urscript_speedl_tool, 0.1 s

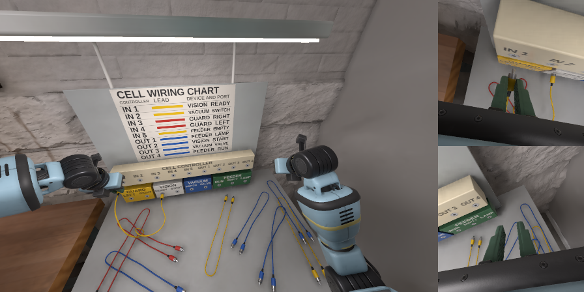R 238 392 415, 1 75 66, 100 0 -1, 21. L -397 469 377, -7 90 42, 98 -1 19, 13. Base. Head 0 34. Camera 641, 0 56 83, 100 0 0

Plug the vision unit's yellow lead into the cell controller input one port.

speedl(in_tool([0.000, 0.000, 0.000, 0.00, 0.00, 0.00]), a=5) # right
rq_move(206) # right
speedl(in_tool([0.000, 0.000, 0.000, 0.01, -0.03, 0.00]), a=5) # left
rq_move(255) # left
set_base([0.000, 0.000, 0.00])
set_head([0.00, 0.00])
